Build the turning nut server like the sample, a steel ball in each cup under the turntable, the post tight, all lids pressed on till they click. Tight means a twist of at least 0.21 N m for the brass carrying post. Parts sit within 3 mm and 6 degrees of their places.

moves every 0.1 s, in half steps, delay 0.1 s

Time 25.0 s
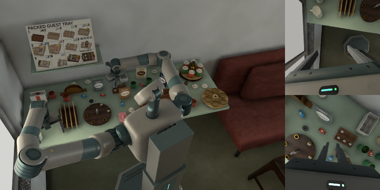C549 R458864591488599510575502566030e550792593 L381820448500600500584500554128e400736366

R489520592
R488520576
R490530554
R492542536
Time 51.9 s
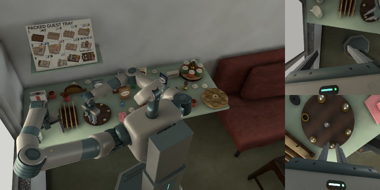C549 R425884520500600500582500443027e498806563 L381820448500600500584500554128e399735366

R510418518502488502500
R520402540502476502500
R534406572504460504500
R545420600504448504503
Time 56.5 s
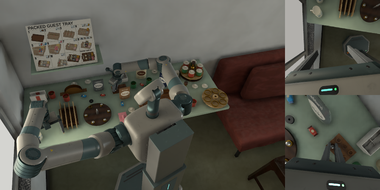C549 R458885601486599510557500582016e551803593 L381820448500600500584500554128e399735366

R494420480
R486402460
R468402434
R454416412
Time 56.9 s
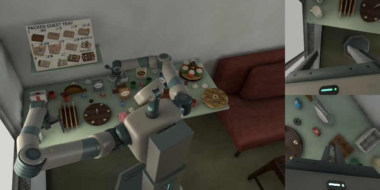C549 R457875598486598510557500582016e551797593 L381820448500600500584500554128e399735366

R437442396500500500500
R427462390
R417480392
R409488396
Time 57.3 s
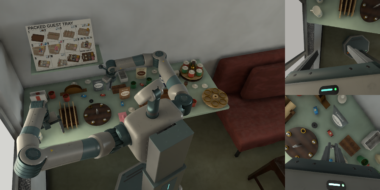C549 R445863580486598510557500582016e536790589 L381820448500600500584500554128e399735366

R401498405
R396506411
R394520421
R396534433
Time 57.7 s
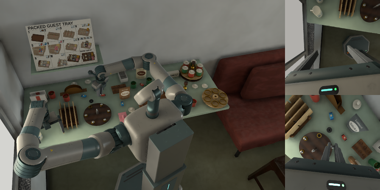C549 R430863566486599510557500582016e521791583 L381820448500600500584500554128e399735366

R418554450
R444566468
R472560486
R490544496
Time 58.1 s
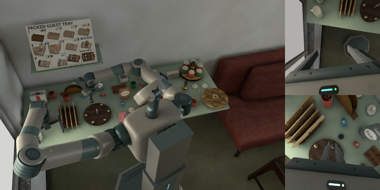C549 R415871557487599510557500582016e506796572 L381820447500600500584500554128e399735366

R500524500
hold
R504504500
hold
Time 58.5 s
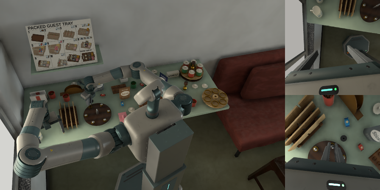C549 R413877556486598510557500582016e505800571 L381820448500600500584500554128e399735366

hold
hold
R504510498
R504524498
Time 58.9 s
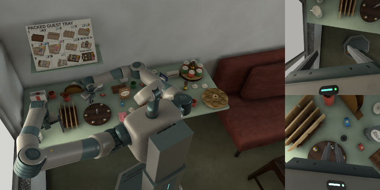C549 R413877556486598510557500582016e505800571 L381820448500600500584500554128e399735366

R504532498
R504530500
R502518500
R502510500
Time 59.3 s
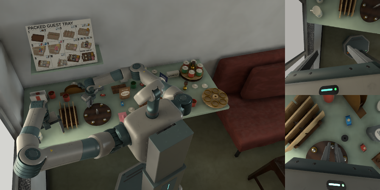C549 R414883556486599510557500582016e505802570 L381820448500600500584500554128e399735366

hold
R504500500500500500514
R504498500500500500511
hold
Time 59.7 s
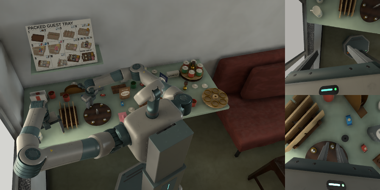C549 R414884556486599510557500582029e505803570 L381820448500600500584500554128e399735366

hold
R502498498
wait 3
R504474500
R510450500500502500500
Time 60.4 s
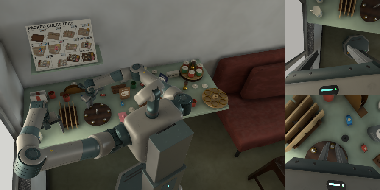C549 R414884556486599510557500582027e505803570 L381820448500600500584500554128e399735366

R534420504500506502500
R564408508498510500500
R598414513496516500500
R622428517494520500500
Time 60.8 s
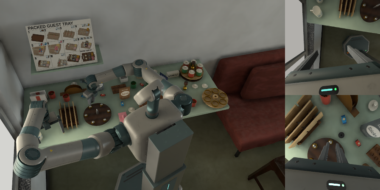C549 R422870557486598510561501579027e512795577 L381820448500600500584500554128e399735366

R640448517494522500500
R648460517494522498500
R652472517494524498500
R652476517494524498500e624480547
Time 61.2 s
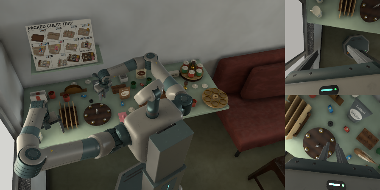C549 R442863560486599509569503572027e527791585 L381820448500600500584500554128e399735366

R652484517494524498500
R654488517494524496500
R654492517494524496500
R654494519494526498527
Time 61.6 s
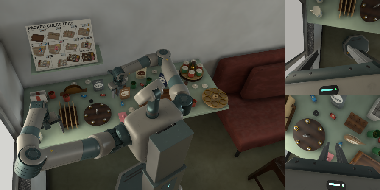C549 R470860563488599508580505560027e555788594 L381820448500600500584500554128e399735366

R654496519494526498500
R654500519494526498500
R654500517494524496500
R654500517494524496500e658498487
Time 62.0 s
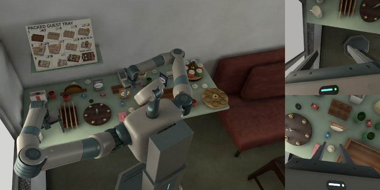C549 R495859566489599507588506547054e580789595 L381820448500600500584500554128e399735366

R654500517496524496500e660496477
R654500517496526498500e666500465
R654500517496526498500e664502451
R652500517496526498500e666502439
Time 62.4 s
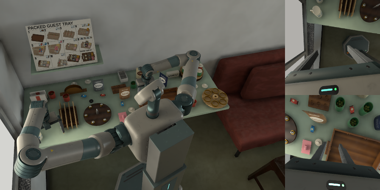C549 R521859569491599506594507534054e608789590 L381819448500600500584500554128e399735366

R652502517496524496500
R652502517496524496500
R650500517496524496500
R650500517496524498500
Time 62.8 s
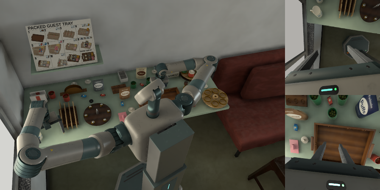C549 R543860571493600505597506522054e629789580 L381820448500600500584500554128e399735366

R650500515496524498500
R650500515496526498500
R650498515498526496500e613504367
R650498517498524496500e599506365
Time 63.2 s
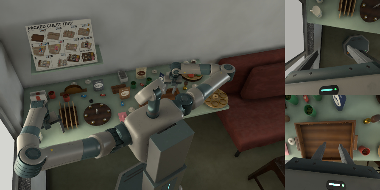C549 R571860574494600504600506506054e658789553 L381819448500600500584500554128e399735366

R650500517498524496500e585512366 Le500506502
R650500517498524498500 L500498498
R648500517498526498500
R650500515498526496500
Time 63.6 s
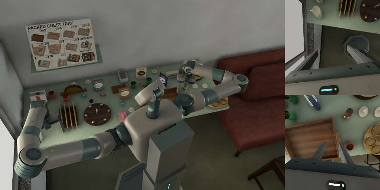C549 R593860577495600503600505493054e669791536 L381819448500600500584500554128e399736366

R648498515498526496500e537504394
R648498515498524496500e527506408
R648500517498524496500e524506416
R650500517498524496500e518504426
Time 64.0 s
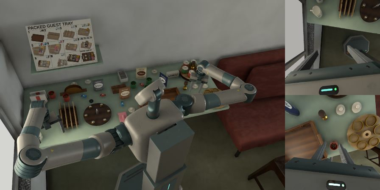C549 R618860579496600502598504479054e676791516 L381819448500600500584500554128e399736366

R650500517498524496500
R650500515498524496500
R648504515498526496500e506500462
R642512515500524496500
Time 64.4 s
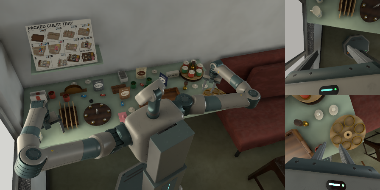C549 R643860582497600500594502465054e679791505 L381819448500600500584500554128e399736366

R616530513500520496500
R586548510500514496500
R550552506500508496500
R522544504
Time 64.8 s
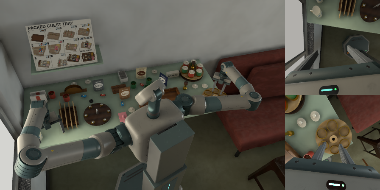C549 R662866584498600500589501455054e679791501 L382819448500600500584500554128e399736366

R506528502e500506500
R500514500e500506500
Re500510498
hold
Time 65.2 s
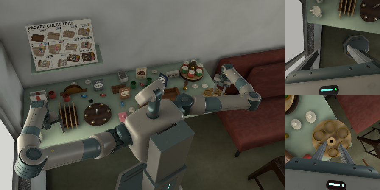C549 R664871584500600500589500454054e679792501 L381820448500600500584500554128e399736366

hold
hold
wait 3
R496500498
hold
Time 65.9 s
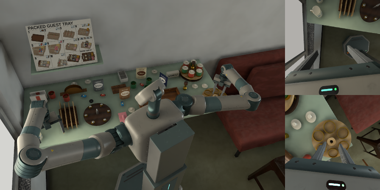C549 R664871584500600500589500454054e679793501 L381819448500600500584500554128e399736366

hold
hold
hold
R498502502500506500500
R496508506500514500500
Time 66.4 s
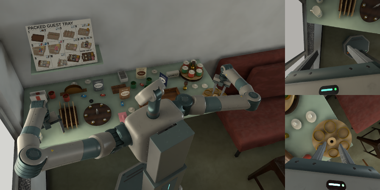C549 R663871584500600500589500454054e679793502 L381819448500600500584500554128e399736366

R494522506500526500500
R496532506500532500500
R496536504500534500500
R498534502500530500500
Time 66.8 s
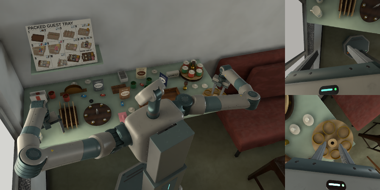C549 R663875585500600500581500442054e679793503 L381819448500600500584500554128e399736366

R498534500500522500500
R500534498e498510506
R500526498
R500516498
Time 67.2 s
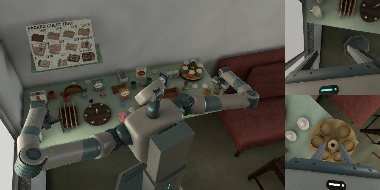C549 R662882586500600499574500432054e679794505 L381819448500600500584500554128e399735366

hold
hold
hold
R500498498502500500476
hold
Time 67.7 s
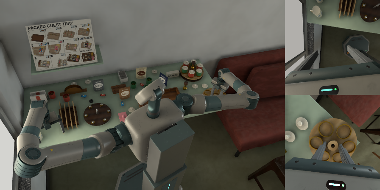C549 R662883585500600500574500432054e679794505 L381819448500600500584500554128e398735366

hold
hold
hold
hold
R498476500
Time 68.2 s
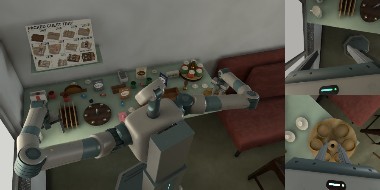C549 R662883585500600500574500432040e679795505 L381819448500600500584500554128e398735366

R490452502
R464422506e500488504
R434406508e498488516
R402408513e494490534
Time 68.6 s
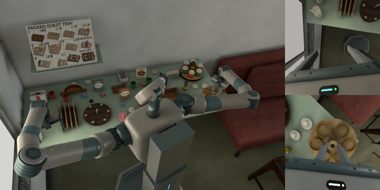C549 R658873587500600501574501432040e679793505 L382819448500600500584500554128e399735366

R382420515498502500500e490496550
R368438515
R364450513
R360460509500502500500
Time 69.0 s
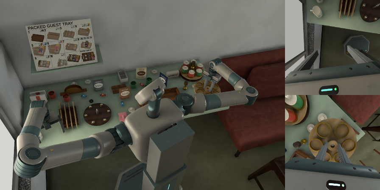C549 R637861589500600500573499432040e677792515 L381819448500600500584500554128e398735366

R358464505
R356470501500502502500e466496590
R354474497e461496596
R354476493500502502500e455498598
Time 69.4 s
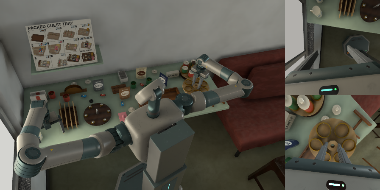C549 R616857591501600500572499431040e673790526 L381820448500600500584500554128e398735366

R356478487
R356480481
R356484477500502502500
R356486471
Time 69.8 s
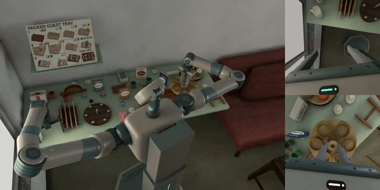C549 R589853589501600500571499430040e662789548 L381819448500600500584500554128e399735366

R358488467500502502500
R360490461500502502500e407488603
R360490457e395484603
R362492451500502502500e389482599
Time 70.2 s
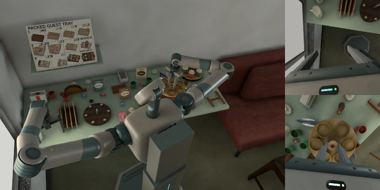C549 R565852583501600500570500429040e647787566 L381819448500600500584500554128e399735366

R364492445e379480595
R368494439
R370494435500502502500
R372494429
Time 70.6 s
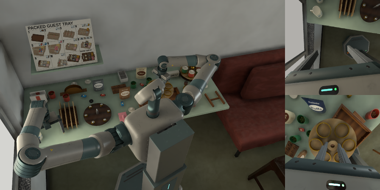C549 R542851574501600500570500428040e626784582 L381820448500600500584500554128e399735366

R374496425
R378496419e342490557
R382498415498502502500e332488543
R386496411e334486533
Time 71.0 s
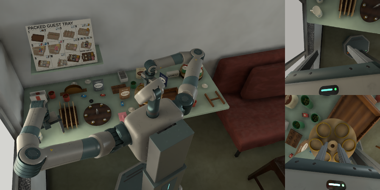C549 R520851562500600500569500428040e599782592 L381820448500600500584500554128e399735366

R389498407e330490521
R391496403500502502500e328490511
R395498399e326492499
R399496395500502500500e328494489
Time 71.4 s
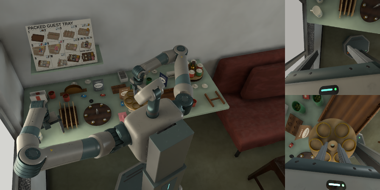C549 R503851548500600500568500427040e577781595 L381820448500600500584500554128e399735366

R403498393e332496477
R405498391498502500500e336496465
R409498386500502502500e340498455
R411496384e346496445
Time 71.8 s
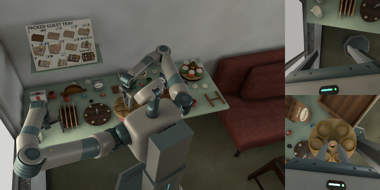C549 R486851530501600500567499426040e548780592 L381820448500600500584500554128e399735366

R415498380500502502500e352500437
R419496382e362496429
R427498388498502502500e376496425
R446508410
